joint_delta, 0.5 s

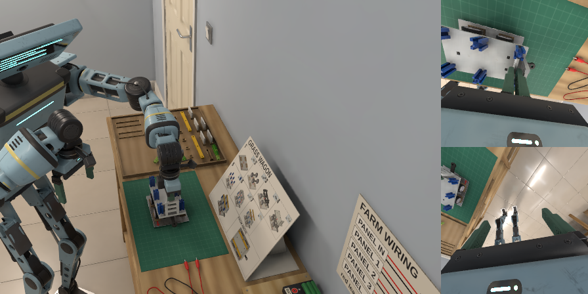R joints 113 38 -67 100 -80 115 -115, 458 -195 330, 0 0 -100, 0 -100 0, 110. L joints 111 9 -108 56 103 -78 89, 605 80 108, 1 0 -100, 68 -73 0, 5. Torso joints 474. Base. Camera 1216 -944 1220, -32 74 -59, 91 42 5

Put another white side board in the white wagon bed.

L508499506496504485497515
